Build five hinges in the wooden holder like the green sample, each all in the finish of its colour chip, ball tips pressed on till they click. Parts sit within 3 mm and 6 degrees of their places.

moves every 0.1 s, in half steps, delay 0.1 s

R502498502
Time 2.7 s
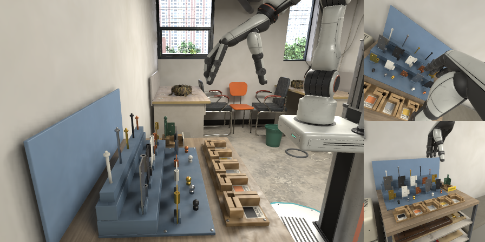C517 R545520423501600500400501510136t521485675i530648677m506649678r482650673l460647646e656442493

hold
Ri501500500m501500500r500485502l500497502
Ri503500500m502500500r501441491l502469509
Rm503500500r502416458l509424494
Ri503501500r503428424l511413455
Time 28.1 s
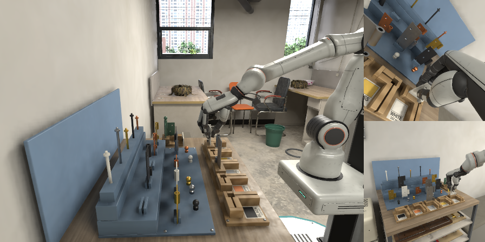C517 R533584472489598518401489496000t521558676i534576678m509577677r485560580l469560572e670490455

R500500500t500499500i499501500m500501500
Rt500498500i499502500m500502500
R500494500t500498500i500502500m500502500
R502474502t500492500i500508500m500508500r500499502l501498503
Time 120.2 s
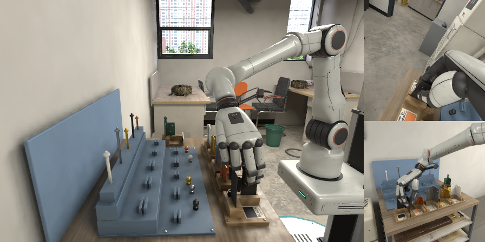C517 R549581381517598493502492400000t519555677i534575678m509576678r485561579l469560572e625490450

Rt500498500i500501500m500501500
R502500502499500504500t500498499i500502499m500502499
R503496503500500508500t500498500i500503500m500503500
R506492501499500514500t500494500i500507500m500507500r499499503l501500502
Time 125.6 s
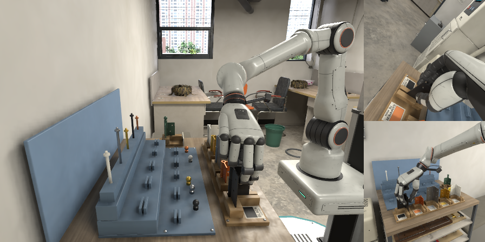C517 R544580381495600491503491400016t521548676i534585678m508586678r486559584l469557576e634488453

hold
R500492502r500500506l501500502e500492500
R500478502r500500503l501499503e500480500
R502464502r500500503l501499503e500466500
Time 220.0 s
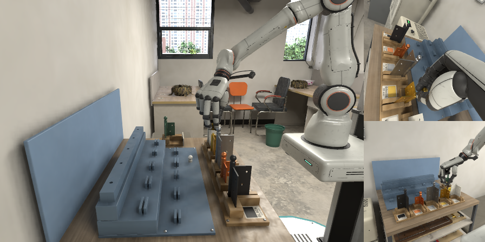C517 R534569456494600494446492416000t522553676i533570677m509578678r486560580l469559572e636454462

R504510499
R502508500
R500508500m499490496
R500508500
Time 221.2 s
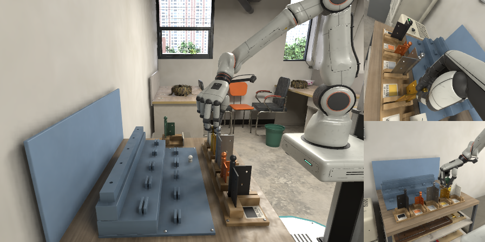C517 R534572455493600496446492416000t522552676i533570677m508578677r486560580l469559572e635454462

R502502502
R502504502
R502508500
R502512500
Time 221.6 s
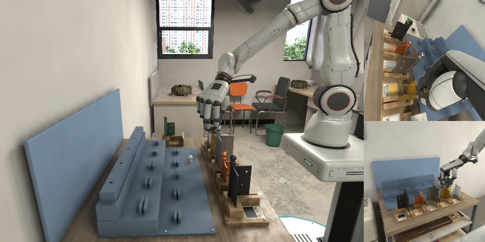C517 R534572456492600495446492416001t522552676i533570677m509578678r486560580l469559572e635454462

R502514500
R502518500
R502518500
R502520500
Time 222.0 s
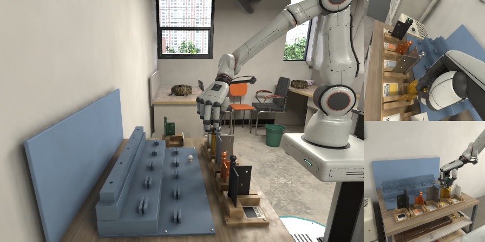C517 R534573455492600495446492416000t522552676i533570677m509578677r486560580l469559572e634454462

hold
Rt501513496i499496498m499493497
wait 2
R502504500t500511497m500494498
R502496500t500505499i500499500m500497499
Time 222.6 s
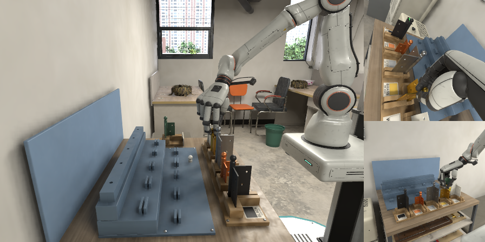C517 R534574456492600496446492416000t522553676i533569677m508578677r486560580l469559572e634454463

Rt500499500i500501500m500500499
Rt500498500m500500499
Rt500498500i500501500m500501500
R502494500t500498500i500502500m500502500
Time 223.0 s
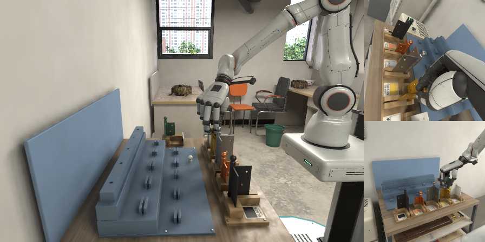C517 R534574456492600496446492416002t522552676i533570677m508579678r486560580l469559572e634454462

R502470500t500496500i500504500m500504500
R497448497t500489500i500515500m500511500r500500504l501498505
R476442489t499485500i502530501m500516499r500498505
R454456478498500498500t499485500i500526500m501517500r500497510l501497508
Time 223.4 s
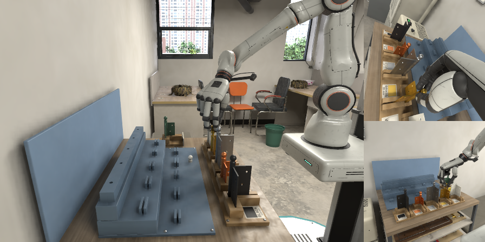C517 R534570455492600496446492416009t522548676i533574677m508583678r486561580l469559572e637454461

R433498467t499492500i500515500m501509500r500499506
R422542463498500498500t500498501i499502501r500500505l500500504
R428570466498500500500r500500503l501500502
R437580470496500501500t500501500r500499504l501500503
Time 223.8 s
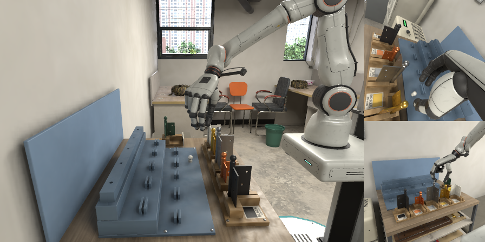C517 R521567449495600495446493416046t521533676i533601677m509600677r486558589l469556581e627456463

R460580479i500499500r500500503
R478574489498500502500r500499502l500500502
R491560496
R498546502
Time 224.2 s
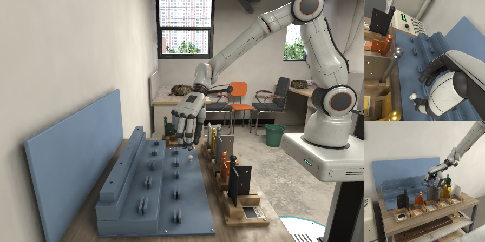C517 R511584444497600493446493416044t521534676i533599678m509600677r486558593l470556584e610462465

R502526502
hold
hold
R504498501
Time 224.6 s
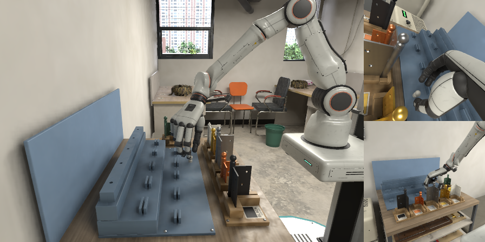C517 R510591444496600493446492416044t521534676i533599678m509600677r486557594l469556584e606464465

R504500501t500502500i500496499m500498500
R502508500t500504500i500494499m500496500
R502518502t500504500i500494500
R502524502500500502500t500504500m500496500
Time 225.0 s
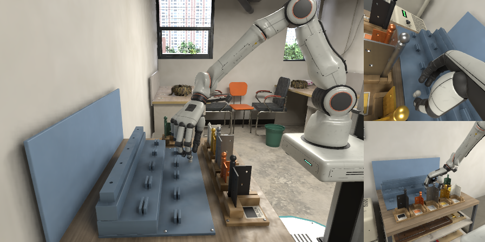C517 R510591444496600493446492416040t521535676i533596678m509598677r486557594l469556584e606464465

R502524500t500503500i500496500m500496500
R502520500t500503500i500495500m500496500
R502512500t500504500i500495500m500496500
R502506500t500504500i500495500m500496500
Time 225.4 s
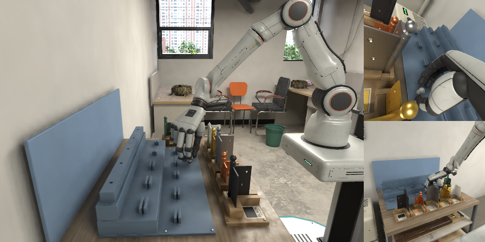C517 R510597444495600493446492416031t521540676i533590678m509593677r486557594l469556584e603466466

R502504500t500504500i500495500m500496500
Rt500504500i500495500m500496500
Rt500505500i500495500m500496500
Ri500495500m500496500
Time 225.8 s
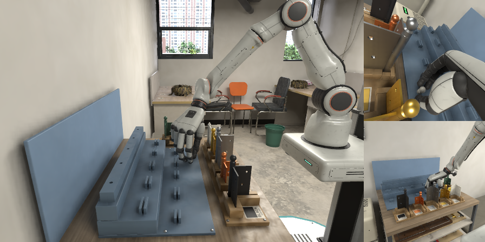C517 R510597444495600493446492416022t522543677i533584678m509588677r486557594l469556584e602466466

Rt500505500i500495500m500496500
Rt500505500i500494500m500496501
Rt500506500i500494500m500496501
Rt500506500i500495500m500495500
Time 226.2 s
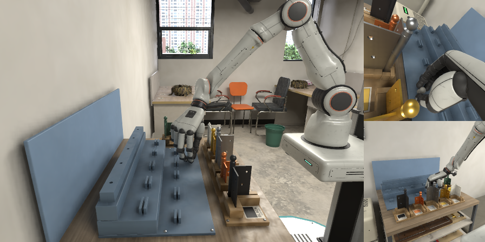C517 R510597444495600494446492416013t522547677i534578678m509583678r486557594l469556584e602466466

Rt500507499i500498499m500494499
R502500498t500502499m500494499
R502494498t500507498i499496499m500497499r500500499
R504472501t501512496i499493498m499496497r500500496l501501497
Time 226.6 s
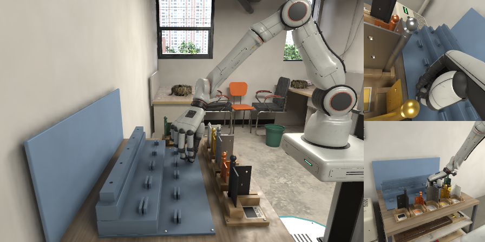C517 R510597444495600494446492416006t522550677i534575678m509578678r486557594l469556584e603466466

R505444505t501517494i498491497m499495496l501501496
R511420517t501516495m499494497r500500496
R520412531m500493497r500500496l501501496
R532416550r500500496
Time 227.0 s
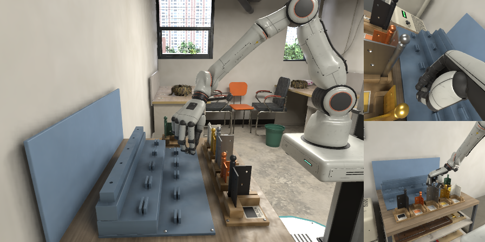C517 R511587445494600493446491416001t522553676i534572678m509579677r486557590l470557581e609463465

R541428566r500501496l501501497
R547442576r500501496l500501497
R550450580
R550456580r499501496l500501497
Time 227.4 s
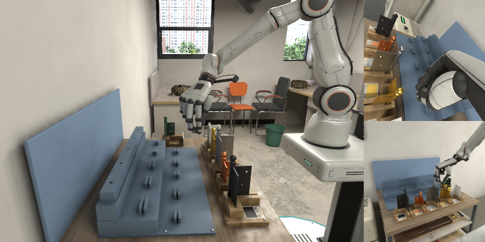C517 R519571458493600493446490416001t521553676i534572678m509579678r486558585l470558577e622458466

R550456580
R542464569r499501497l500501497
R533474554501500496500
R524496538r500502499
